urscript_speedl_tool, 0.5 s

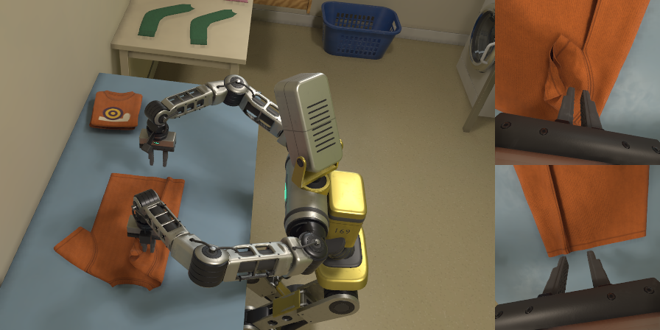R -172 1256 1270, 0 100 -1, -100 0 6, 32. L -167 1327 971, -1 100 0, 100 1 -5, 12. Base. Camera 1368, 7 70 71, 100 -10 0

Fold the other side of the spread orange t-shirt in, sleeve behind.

speedl(in_tool([0.000, 0.000, 0.000, 0.00, 0.00, 0.00]), a=5) # right
rq_move(180) # right
speedl(in_tool([0.000, -0.025, 0.031, 0.00, 0.00, 0.00]), a=5) # left
rq_move(239) # left
set_base([0.000, 0.000, 0.000])
